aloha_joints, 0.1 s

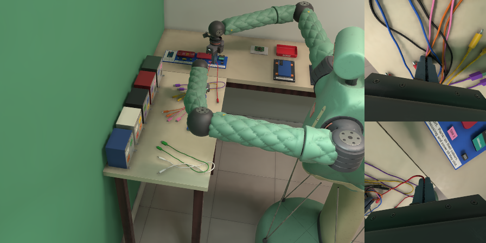R joints 117 83 -119 112 -89 86 -124, 629 -580 95, 0 0 -100, -47 -88 0, 2. L joints 90 -4 -100 83 -89 80 -37, 683 -323 15, 0 0 -100, 84 -55 0, 3. Torso joints 570. Base. Camera 519 1299 1366, 11 -72 -68, -99 -16 1
[1.575, -0.064, -1.744, 1.448, -1.549, 1.393, -0.639, 0.03, 2.036, 1.454, -2.086, 1.960, -1.549, 1.501, -2.158, 0.02, 0.570, 0.000, 0.000, 0.000]

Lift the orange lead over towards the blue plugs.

[1.578, -0.050, -1.744, 1.466, -1.555, 1.388, -0.635, 0.00, 2.036, 1.454, -2.085, 1.960, -1.550, 1.502, -2.157, 0.00, 0.570, 0.000, 0.000, 0.000]
